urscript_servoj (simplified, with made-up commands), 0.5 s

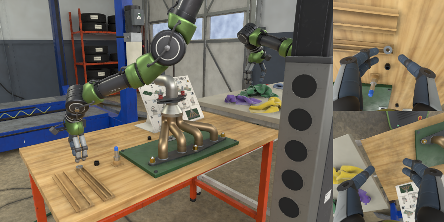R joints 3 -24 132 -42 -109 -96, 290 -299 283, 0 0 -100, 18 98 0, 62, tips 0 -40 145, 12 39 146, -12 39 147. L joints 45 19 50 40 -45 112, 475 549 66, 0 0 -100, 100 0 0, 43, tips 0 30 145, 12 -29 146, -12 -29 147. Torso joints 791. Base. Camera -403 813 453, 76 -60 -25, -62 -78 -1
right: servoj([0.0448, -0.4113, 2.3043, -0.7342, -1.9015, -1.6825])
right: rq_move(129)
right: set_thumb([0.000, -0.040, 0.145])
right: set_index([0.012, 0.039, 0.146])
right: set_middle([-0.012, 0.039, 0.147])
left: servoj([0.7938, 0.3234, 0.8756, 0.7006, -0.7940, 1.9534])
left: rq_move(168)
left: set_thumb([0.000, 0.030, 0.145])
left: set_index([0.012, -0.029, 0.146])
left: set_middle([-0.012, -0.029, 0.147])
set_torso([0.791])
set_base([0.000, 0.000, 0.0000])

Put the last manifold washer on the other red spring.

right: set_index([0.012, 0.039, 0.147])
left: servoj([0.7919, 0.3726, 0.7232, 0.7739, -0.7165, 1.8540])
left: rq_move(191)
left: set_thumb([0.000, 0.025, 0.145])
left: set_index([0.012, -0.024, 0.146])
left: set_middle([-0.012, -0.024, 0.147])
